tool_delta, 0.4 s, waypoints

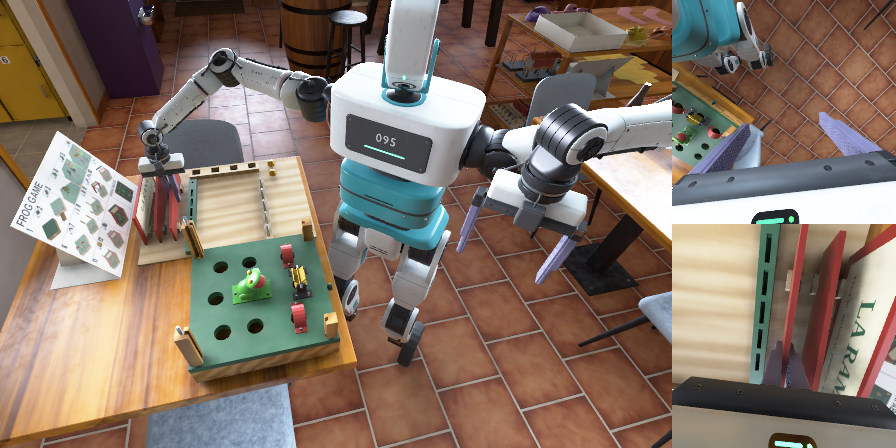R -535 889 949, 0 100 0, -97 0 -23, 8. L 306 520 410, 0 100 0, 88 0 -48, 128. Base. Camera 939, 2 73 69, 100 -2 0

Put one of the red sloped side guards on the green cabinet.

R503500467500500499492 B500500500
